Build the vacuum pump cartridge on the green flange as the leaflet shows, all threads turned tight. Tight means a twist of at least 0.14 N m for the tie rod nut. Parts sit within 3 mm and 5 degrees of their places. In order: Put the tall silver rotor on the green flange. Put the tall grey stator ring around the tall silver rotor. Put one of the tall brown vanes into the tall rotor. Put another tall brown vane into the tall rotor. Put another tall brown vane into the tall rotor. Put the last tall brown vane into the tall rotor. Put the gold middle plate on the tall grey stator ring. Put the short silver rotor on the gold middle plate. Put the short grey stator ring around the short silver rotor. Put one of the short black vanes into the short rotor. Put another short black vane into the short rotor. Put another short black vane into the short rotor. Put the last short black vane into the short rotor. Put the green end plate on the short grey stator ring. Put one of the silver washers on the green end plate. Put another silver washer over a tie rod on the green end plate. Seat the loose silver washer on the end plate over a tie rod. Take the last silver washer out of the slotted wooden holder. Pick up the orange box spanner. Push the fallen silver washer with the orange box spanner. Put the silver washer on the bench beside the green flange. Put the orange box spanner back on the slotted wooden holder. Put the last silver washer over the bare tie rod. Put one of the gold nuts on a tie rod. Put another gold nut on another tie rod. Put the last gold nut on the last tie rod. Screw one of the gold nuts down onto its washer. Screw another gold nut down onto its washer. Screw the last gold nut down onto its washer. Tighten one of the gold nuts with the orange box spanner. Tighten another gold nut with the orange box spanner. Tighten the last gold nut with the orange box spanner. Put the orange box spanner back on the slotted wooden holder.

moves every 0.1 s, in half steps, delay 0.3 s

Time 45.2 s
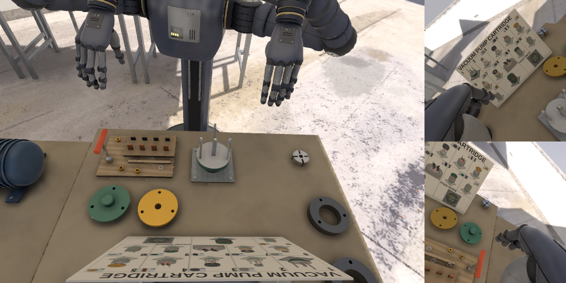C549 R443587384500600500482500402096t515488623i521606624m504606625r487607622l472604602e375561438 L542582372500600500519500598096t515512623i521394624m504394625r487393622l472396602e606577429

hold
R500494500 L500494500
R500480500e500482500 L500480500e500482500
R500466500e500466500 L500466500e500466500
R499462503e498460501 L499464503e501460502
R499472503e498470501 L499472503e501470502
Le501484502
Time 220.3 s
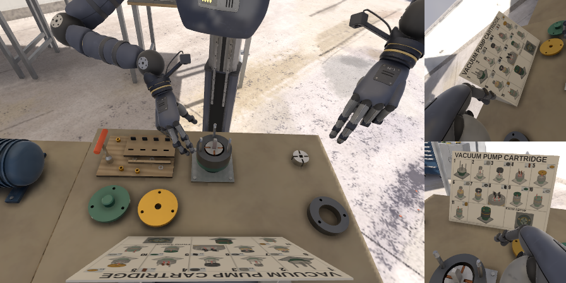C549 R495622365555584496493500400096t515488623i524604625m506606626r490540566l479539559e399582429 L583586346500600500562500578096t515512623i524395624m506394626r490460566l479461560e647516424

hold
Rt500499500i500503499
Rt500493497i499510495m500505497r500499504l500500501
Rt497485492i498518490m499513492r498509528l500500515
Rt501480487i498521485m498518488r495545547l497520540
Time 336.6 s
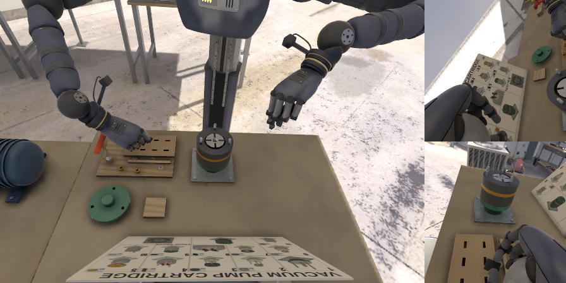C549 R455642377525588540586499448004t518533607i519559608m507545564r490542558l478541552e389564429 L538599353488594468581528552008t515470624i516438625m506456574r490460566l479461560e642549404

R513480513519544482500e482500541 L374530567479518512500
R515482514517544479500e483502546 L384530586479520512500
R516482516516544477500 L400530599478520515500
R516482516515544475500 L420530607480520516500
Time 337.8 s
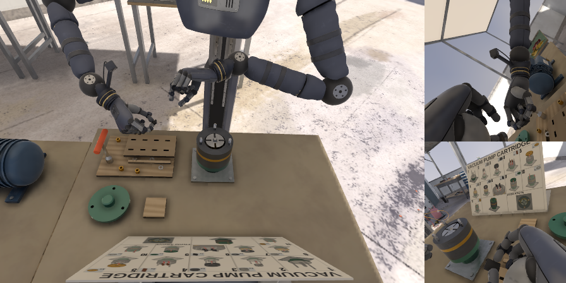C549 R465634383587549510512500401004t518533607i519559608m507545564r490542558l478541552e384574462 L479616394449568448579562504008t515470625i516437625m506456575r490460566l479461560e602603400

L476532472
L476530475e481504494
R500502500 L479526480e484502494
L484520484
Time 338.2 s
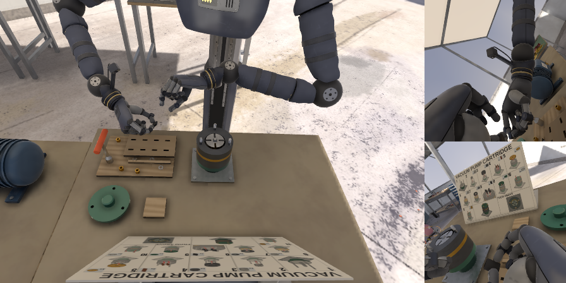C549 R465635384590544502502500400004t518533607i519559608m507545564r490542558l478541552e386578468 L473622391447568448578562502008t515470625i516437625m506456575r490460566l479461560e597606400

L490514490
L494508495
hold
hold
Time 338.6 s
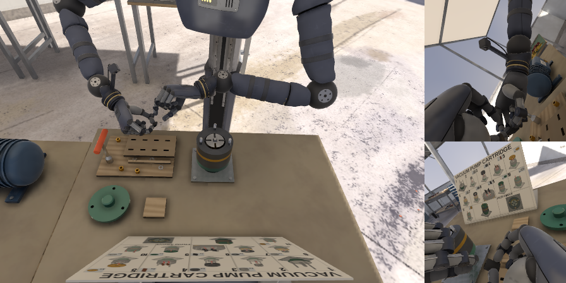C549 R465635384590544502502500400004t518533607i519559608m507545564r490542558l478541552e387578468 L470627388447568448578562502008t515470625i516437625m506456575r490460566l479461560e594606399

hold
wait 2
L502504496497502509500
L503508491495502518500
L506510491495502521500
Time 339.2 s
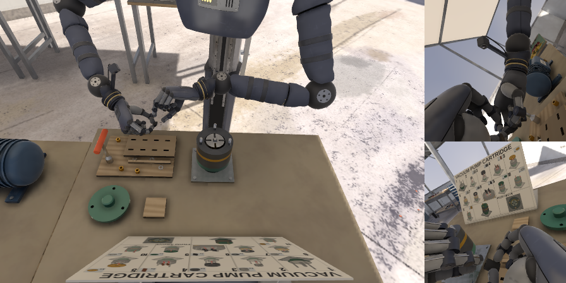C549 R465635384590544502503500400004t518533607i519559608m507545564r490542558l478541552e387578468 L469627387447568448578562502008t515470625i516437625m506456575r490460566l479461560e593607399

L504510492492502520500
L503512493494502516500
L499510496498502511500
L494510499
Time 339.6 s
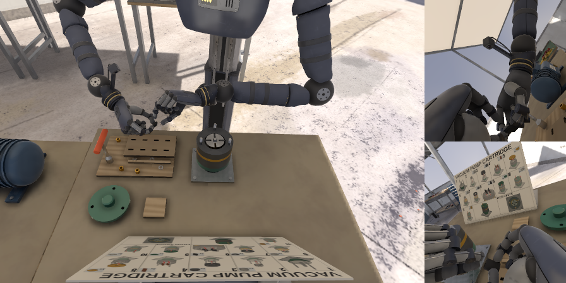C549 R465635384590544502503500400004t518533607i519559608m507545564r490542558l478541552e387578468 L470628385438557446568573498008t515470625i516437625m506456575r490460566l479461560e596611411

L492510498498500501500
L490510500
L492508498
L494504499
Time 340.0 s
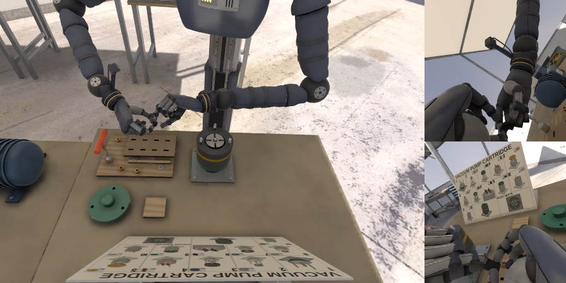C549 R465635384590544502503500400004t518533607i519559608m507545564r490542558l478541552e387578468 L468631385434553446565576496008t515470625i516437625m506456575r490460566l479461560e595613414

hold
hold
hold
Lt500494500i500504500
